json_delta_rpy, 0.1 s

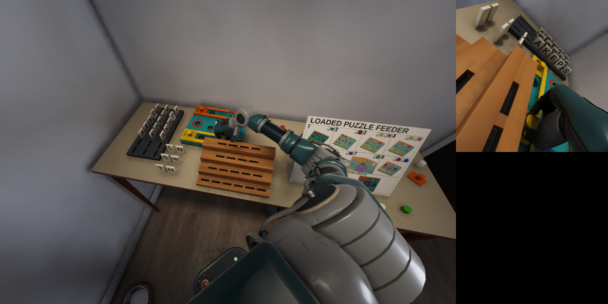R 565 -327 56, 9 -10 -99, 81 59 1, 7, tips 16 31 124, 16 61 126, 7 45 63, -10 43 56, -22 42 50. Base. Head -34 54. Camera 112 -47 691, 48 -33 -82, -57 -82 0

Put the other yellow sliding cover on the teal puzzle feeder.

{"arm": {"position": {"x": 0.9, "y": 1.8, "z": -0.1}, "grip": 0.00}}
